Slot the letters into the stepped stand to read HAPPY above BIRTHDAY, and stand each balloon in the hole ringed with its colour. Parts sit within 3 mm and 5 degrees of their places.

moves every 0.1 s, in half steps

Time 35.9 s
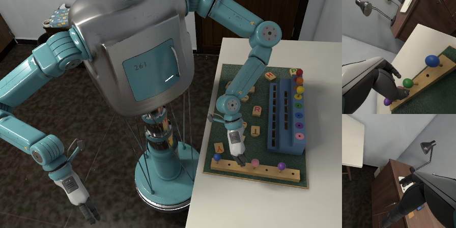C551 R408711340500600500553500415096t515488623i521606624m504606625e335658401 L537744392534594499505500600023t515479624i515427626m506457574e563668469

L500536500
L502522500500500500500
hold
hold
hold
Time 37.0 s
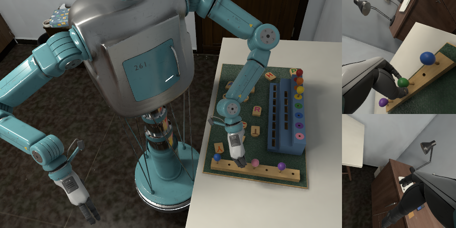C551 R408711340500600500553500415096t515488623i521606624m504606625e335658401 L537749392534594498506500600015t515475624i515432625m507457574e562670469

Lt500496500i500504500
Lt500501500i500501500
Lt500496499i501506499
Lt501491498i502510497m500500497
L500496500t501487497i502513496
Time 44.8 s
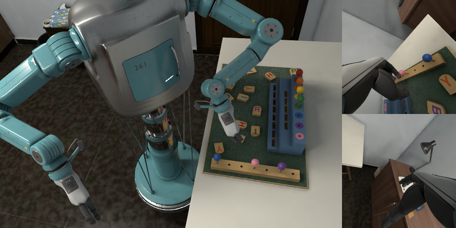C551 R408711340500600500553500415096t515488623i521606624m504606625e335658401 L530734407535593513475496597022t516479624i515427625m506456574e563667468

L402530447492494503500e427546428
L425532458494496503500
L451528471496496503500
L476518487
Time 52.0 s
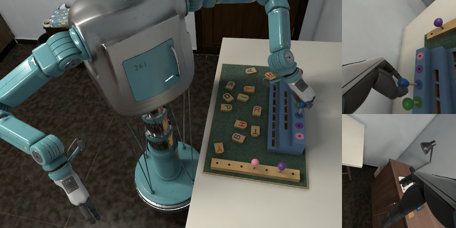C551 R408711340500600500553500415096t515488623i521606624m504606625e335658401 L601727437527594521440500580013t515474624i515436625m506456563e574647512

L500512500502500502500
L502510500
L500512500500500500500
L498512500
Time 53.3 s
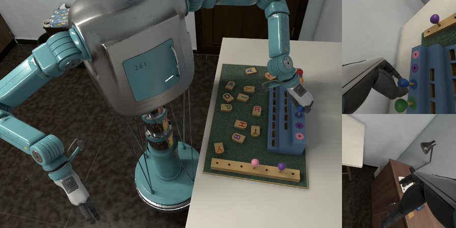C551 R408711340500600500553500415096t515488623i521606624m504606625e335658401 L601733437527594521440499580013t515474624i515435625m506456563e574650510

Lt500501500i500501500
Li500499500
L500496500t500502500i500499500
L500480500t500502500i500498500
L499462496t500503500i500497500
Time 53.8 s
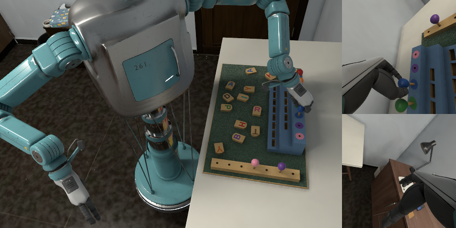C551 R408711340500600500553500415096t515488623i521606624m504606625e335658401 L601732437527594521440499580016t515476624i515433626m506456563e574649510

L484456468495500507500t500504500i500494500m500501504
L468462437490500513500t500502500m500501506
L453482409488500515500t500501500m500500506e506508440
L445504398490500515500m500500506e504516424
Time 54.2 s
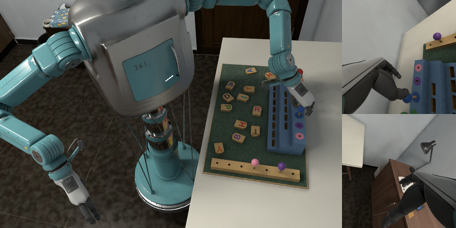C551 R408711340500600500553500415096t515488623i521606624m504606625e335658401 L595725426520597516440500580022t515479624i515428626m506457568e575649505

L442518392490500515500m500500506
L443524394488500515500m500500502
L443528396488500513500m500500502
L443532396488500513500
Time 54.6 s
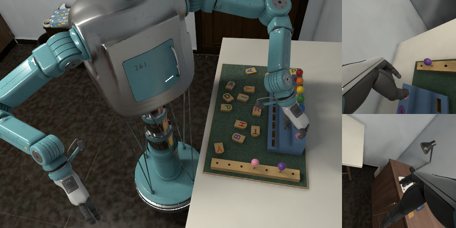C551 R408711340500600500553500415096t515488623i521606624m504606625e335658401 L583729403510599508440499580022t515479624i515427626m506457572e573655487

L445538400490500513500m500500502
L449542409490500513500e464532421
L463542431491500511500
L478536455493500507500
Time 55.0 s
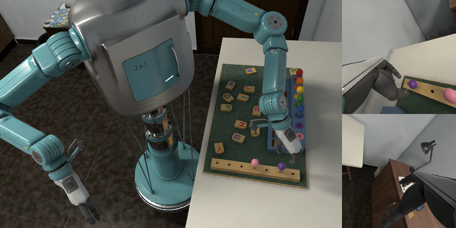C551 R408711340500600500553500415096t515488623i521606624m504606625e335658401 L573738384501600502440499580022t515479624i515427626m506457574e566662471

L488522480
L497508494
hold
hold
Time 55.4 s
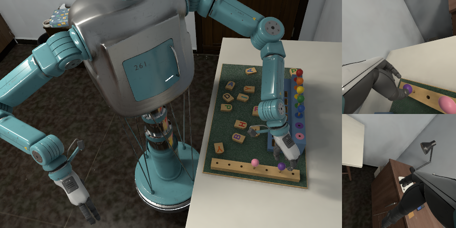C551 R408711340500600500553500415096t515488623i521606624m504606625e335658401 L572741381500600500440500580022t515479624i515427626m506457574e564664468

hold
L503502508498500500500
L506506513
L505518511
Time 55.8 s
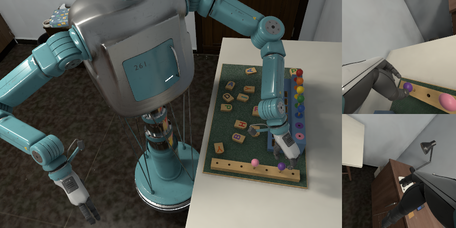C551 R408711340500600500553500415096t515488623i521606624m504606625e335658401 L572742383500600499440500580022t515479624i515427626m506457574e565664470

L502530502
L500538500
L502534502
L500520502
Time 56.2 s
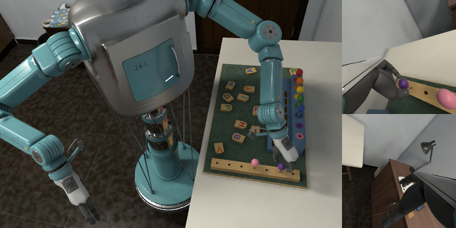C551 R408711340500600500553500415096t515488623i521606624m504606625e335658401 L572748383500600500440500580022t515479624i515427626m506457574e563668469

L500506500
hold
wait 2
L500502500t500495500i500507500
hold
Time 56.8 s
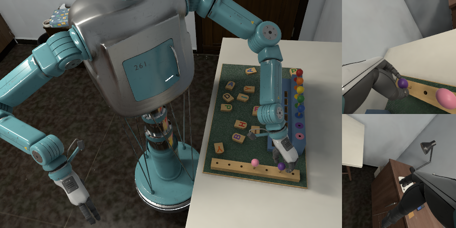C551 R408711340500600500553500415096t515488623i521606624m504606625e335658401 L572749383500600499440500580021t515478624i515428626m506457574e563668469

L500502500t500495500i500507500
Lt500496500i500507500
Lt500500499i500503499
Lt500495499i501507498m500500499
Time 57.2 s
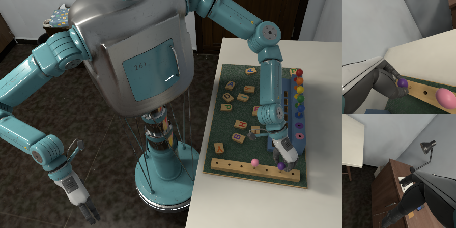C551 R408711340500600500553500415096t515488623i521606624m504606625e335658401 L572749383500600499440500580015t515476624i515435626m506457574e562668469

Lt501489497i502511496m500500497
Lt501486497i502513496
L500494500t501486497m500500497
L500488500m500500497
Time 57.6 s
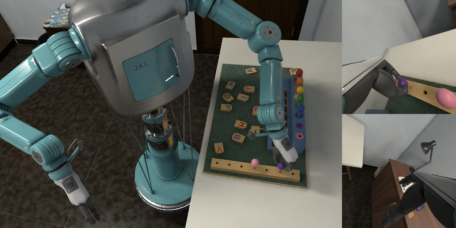C551 R408711340500600500553500415096t515488623i521606624m504606625e335658401 L572748383500600499440500580013t515474624i515436625m507457571e563668469

L500478500m500500497
L500470500m500500497
L500460500
L503452504m500500497e519472509
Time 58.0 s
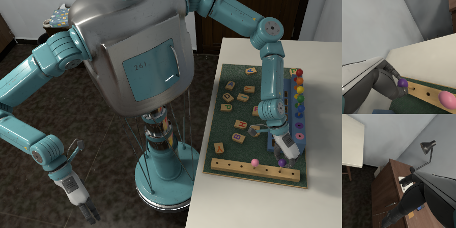C551 R408711340500600500553500415096t515488623i521606624m504606625e335658401 L572742384500600499440501580013t515474624i515436625m507457568e565666471

L519444527e530462532
L535436553m500500497e539456560
L552442577e539456584
L561452591e534456593
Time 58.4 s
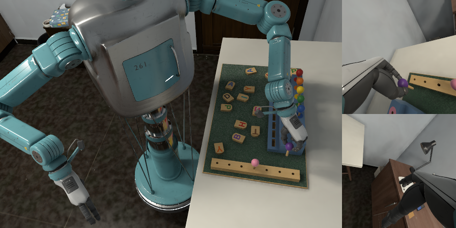C551 R408711340500600500553500415096t515488623i521606624m504606625e335658401 L580730396500600499440501580013t515474624i515436625m507457564e571657482

L564462597m500499498
L564470599
L564480597
L560490593
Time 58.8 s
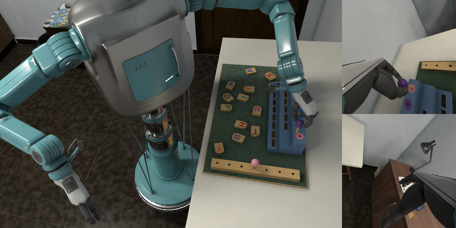C551 R408711340500600500553500415096t515488623i521606624m504606625e335658401 L593724416500600499440501580013t515474624i515436625m507456563e575650502

L549504573
L532514549502500500500
L515512522
hold
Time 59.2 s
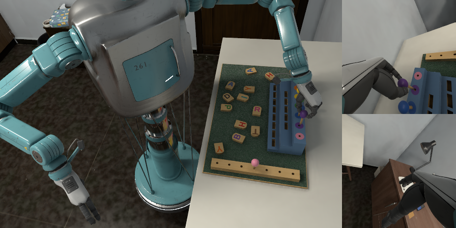C551 R408711340500600500553500415096t515488623i521606624m504606625e335658401 L599726425500600500440500580013t515474624i515436625m507456563e574647510

L502502500
hold
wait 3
L498502500
L498506500502500502500
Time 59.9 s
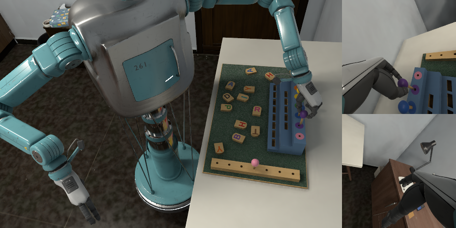C551 R408711340500600500553500415096t515488623i521606624m504606625e335658401 L599726425500600500440500580013t515474624i515436625m507456563e574647510

L496510499
L498512500504500503500
L498512500
L500510500
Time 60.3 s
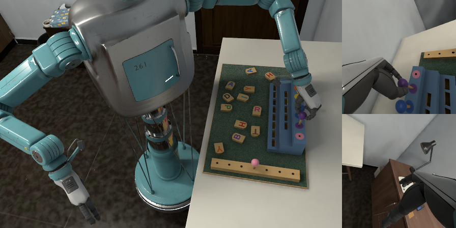C551 R408711340500600500553500415096t515488623i521606624m504606625e335658401 L598729425498600502440497580013t515474624i515436625m507456563e574648509

L500512500
L500512500
L500512500
L500512500
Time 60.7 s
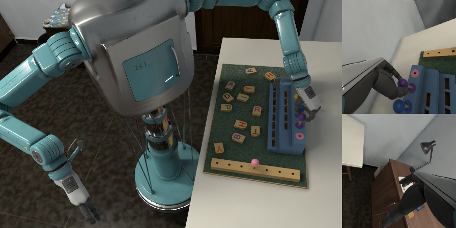C551 R408711340500600500553500415096t515488623i521606624m504606625e335658401 L598731425498600502440497580013t515474624i515436625m507456563e574649508

L500512500
L500510500
hold
hold
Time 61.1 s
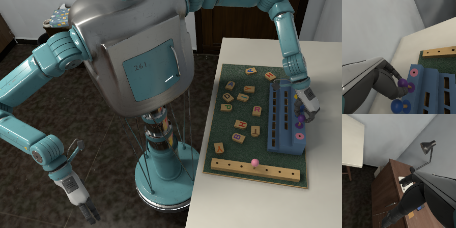C551 R408711340500600500553500415096t515488623i521606624m504606625e335658401 L598733425498600502440497580013t515474624i515436625m507456563e574650507

hold
L500502500t501491498i501507498
Lt500499500i500501500
Lt500501500i500499500
L500496500t500502500i500499500
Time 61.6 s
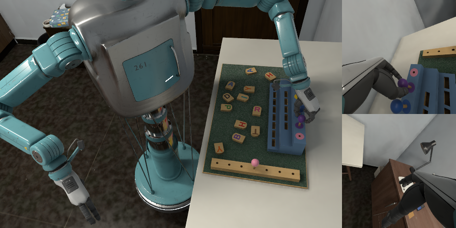C551 R408711340500600500553500415096t515488623i521606624m504606625e335658401 L598733425498600502440497580016t515476624i515434625m507456563e574650507

L498480500t500502500i500498500
L495462495t500502500i500498500
L471456478503500492500t500504500i500494500m500501503e503486492
L439464456508502487500t500503500m500501507e504496466
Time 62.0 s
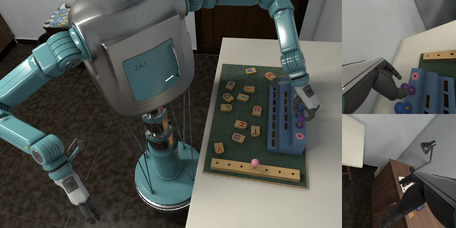C551 R408711340500600500553500415096t515488623i521606624m504606625e335658401 L595726422502600503440498580020t515479624i515430625m507456564e574648508

L414484436510502483500i500496500m500501509
L401504426512500483500i500498500
L397518424510500485500m499500505
L397526426510500485500e478542390
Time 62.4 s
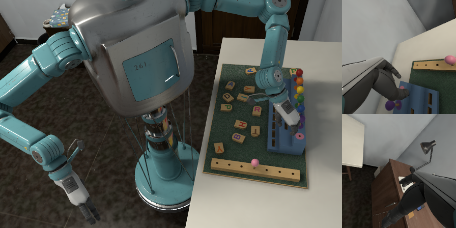C551 R408711340500600500553500415096t515488623i521606624m504606625e335658401 L575727407513599511440499580023t515480624i515427625m506457573e574654492

L398532428510500485500e465542382
L401534426508500485500e453542383
L404540429508500485500t500499500
L412544436508500485500
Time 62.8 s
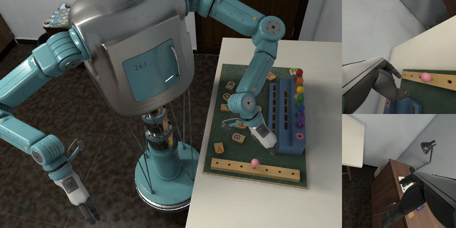C551 R408711340500600500553500415096t515488623i521606624m504606625e335658401 L556735392523596518440500580022t515479624i515427625m506457574e565663468

L432542453508500489500
L454538470505502493500
L480522485
hold
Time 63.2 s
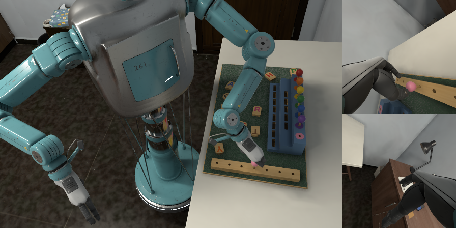C551 R408711340500600500553500415096t515488623i521606624m504606625e335658401 L548741387528594521440500580022t515479624i515427625m506457574e555669456

L500502500
hold
L500500500
hold
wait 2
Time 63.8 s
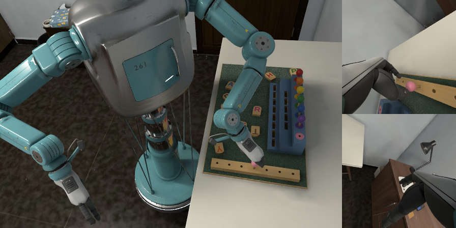C551 R408711340500600500553500415096t515488623i521606624m504606625e335658401 L548741387527594520440500580022t515479624i515427625m506457574e555669456

L503502506
L504506513500498500500
L505520511
L502530502
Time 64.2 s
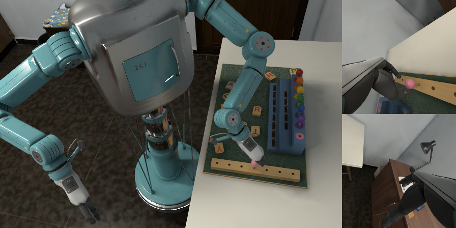C551 R408711340500600500553500415096t515488623i521606624m504606625e335658401 L549743388527594521440500580022t515479624i515427625m506457574e555670458

L500536500e489510494
L500534500
L500520500
hold
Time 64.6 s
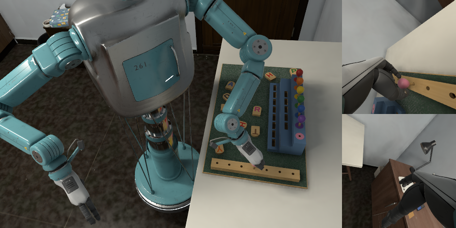C551 R408711340500600500553500415096t515488623i521606624m504606625e335658401 L548749388527594521440500580022t515479624i515427625m506457574e553672457

L500500500
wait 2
Lt500495500i500505500
L500502500
Lt500495500i500505500
Lt500496500i500506500
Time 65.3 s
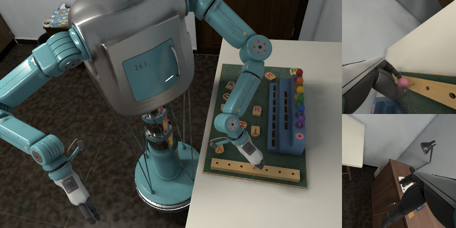C551 R408711340500600500553500415096t515488623i521606624m504606625e335658401 L549749388527594521440500580015t515474624i515431626m506457574e553672457

Lt500496500i500506500
Lt500499500i500502500
Lt501495498i501505498m500499500
Lt501490497i502510497m500500497
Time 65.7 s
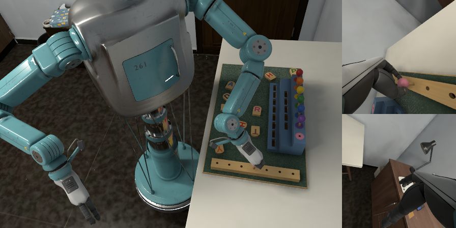C551 R408711340500600500553500415096t515488623i521606624m504606625e335658401 L548749388527594521440500580013t515473625i515433626m506457574e553672457

L500494500t501487496i502513496
L500488500m500500497
L500478500m500500497
L500470500m500500497
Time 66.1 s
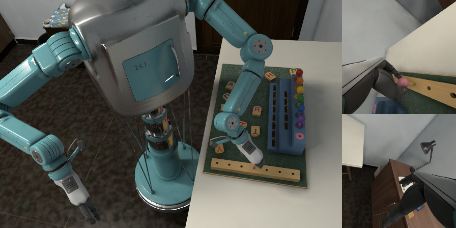C551 R408711340500600500553500415096t515488623i521606624m504606625e335658401 L548747388527594520440500580012t516472624i516434625m506457570e554671457

L502460500m500500497
L506452503
L532442516500492500500m500500497
L565438531500482500500e542460532
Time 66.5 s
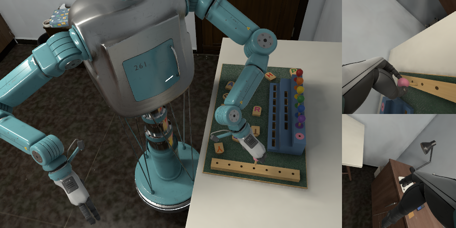C551 R408711340500600500553500415096t515488623i521606624m504606625e335658401 L551737390527594521438500579011t515472624i516434625m506457567e558667459

L593444542500478500500m500500497e548458547
L606452550500478500500e547462557
L612464555502478500500e542468562
L612470555502478500500m500499499e535470559
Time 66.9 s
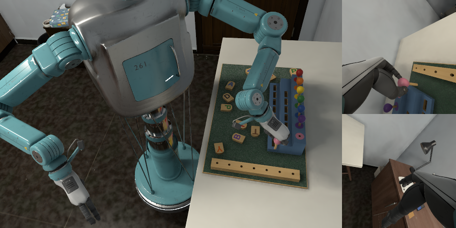C551 R408711340500600500553500415096t515488623i521606624m504606625e335658401 L571727400523594525427500568011t515472624i516434625m506457564e568659471

L612478553500478500500e527474552
L604488550500480500500
L584504539500484498500
L555514525500488498500
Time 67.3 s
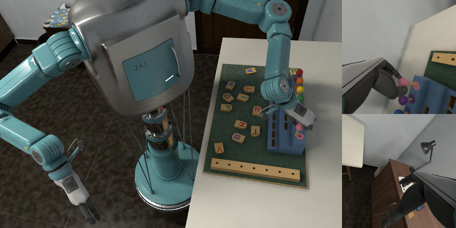C551 R408711340500600500553500415096t515488623i521606624m504606625e335658401 L592724410519594528418500557012t515472624i516434625m506456563e572655480

L529514512
L510506503500498500500
hold
hold
hold
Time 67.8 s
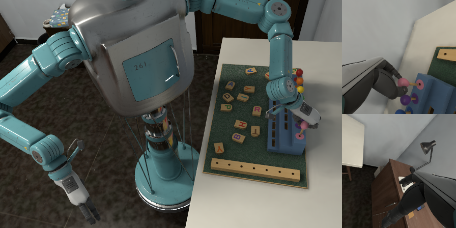C551 R408711340500600500553500415096t515488623i521606624m504606625e335658401 L596726412519594529416500555012t515472624i516434625m506456563e572656481

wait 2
L498502500498500500500
L496506499496500497500
L496510501496500497500
L496512501496500497500
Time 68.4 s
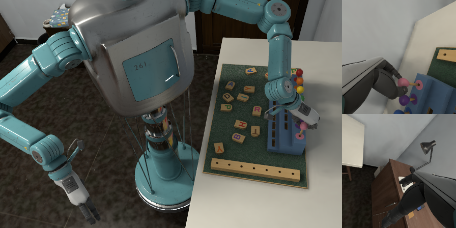C551 R408711340500600500553500415096t515488623i521606624m504606625e335658401 L595727412520594527416502555012t515472624i516434625m506456563e572657482

L498512502
L500512500
L500512500
L500512500
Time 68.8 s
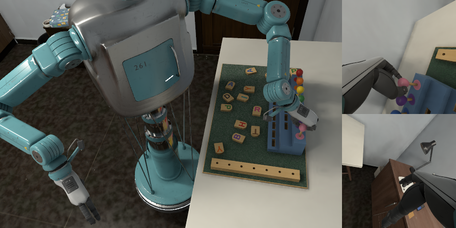C551 R408711340500600500553500415096t515488623i521606624m504606625e335658401 L595730412521594526416503555012t515472624i516434625m506456563e571658482

L500512500
L500512500
L500512500
L500510500
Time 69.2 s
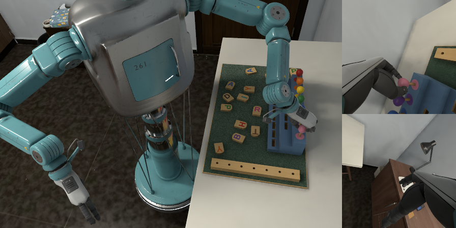C551 R408711340500600500553500415096t515488623i521606624m504606625e335658401 L595732412521594526416503555012t515472624i516434625m506456563e571659481

hold
hold
hold
L500500500t501494499i501507499
Lt500499500i500501500
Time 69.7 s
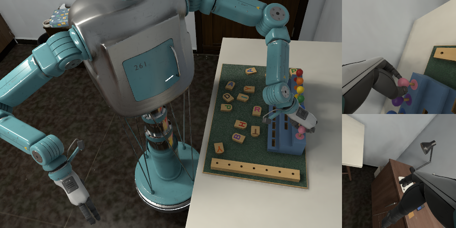C551 R408711340500600500553500415096t515488623i521606624m504606625e335658401 L595733412521594526416503555012t515472624i516434625m506456563e571659481

L500502500t500501500i500499500
L500498500t500501500i500499500
L500480500t500502500i500498500
L498460502498502500500t500503500i500498500
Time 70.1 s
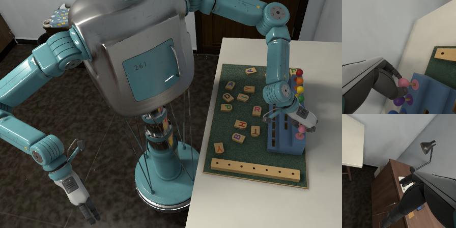C551 R408711340500600500553500415096t515488623i521606624m504606625e335658401 L595730412521594526416503555016t515474624i516432626m506456563e571659481

L488446517492512503500t500504500i500497500e520466547
L471444535483524508500i500497500m500501505e524460582
L450464560476536513500t500503500i500497500m500501507e518462623
L429490579474546517500m500501507e506464642
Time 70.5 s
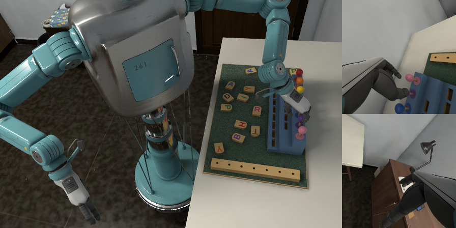C551 R408711340500600500553500415096t515488623i521606624m504606625e335658401 L587722420519598509428507569021t515478624i516428626m506457569e575652497

L417514592475548519500m500500506e492464640
L415526592479548521500
L418534588484546526500
L420540586488546529500m500500502
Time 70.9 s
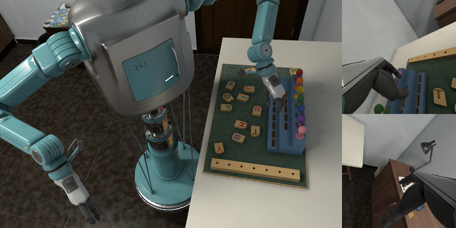C551 R408711340500600500553500415096t515488623i521606624m504606625e335658401 L569727437503600491454509588022t515479624i516427626m506457573e571645522

L422546585492544529500
L425550581494544529500
L436548570496538528500
L448542558499532526500
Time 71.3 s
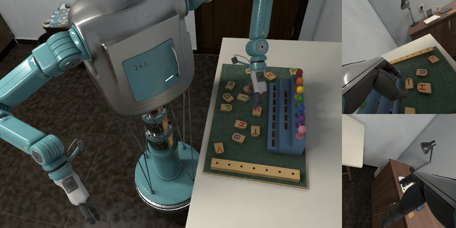C551 R408711340500600500553500415096t515488623i521606624m504606625e335658401 L554736452482598489479507598022t515479624i516427626m506457574e568640531

L453540550501530524500
L453544550503530525500i499500500
L451548552505530527500
L451560552506534531500
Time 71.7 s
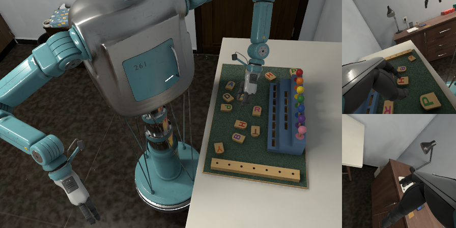C551 R408711340500600500553500415096t515488623i521606624m504606625e335658401 L543745463462593497500503600022t515479624i515427626m506457574e568643530

L449570552509538536500e502564466
L460568543508530529500e498566467
L474556529506518519500
L489534511503508508500
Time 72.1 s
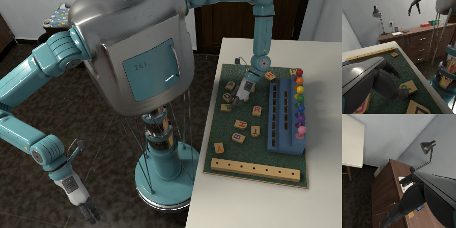C551 R408711340500600500553500415096t515488623i521606624m504606625e335658401 L536756470447585509517501599022t515479624i515427626m506457574e568655524

hold
hold
hold
hold
L502514498t500503501i500498500
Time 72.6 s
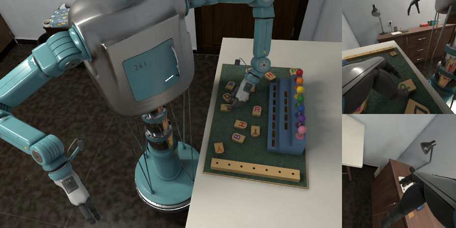C551 R408711340500600500553500415096t515488623i521606624m504606625e335658401 L535758471447584510518500598022t515479624i515427626m506457574e568657523

L502526498500502500500
L500530500t500502500
L500526500
L500516500
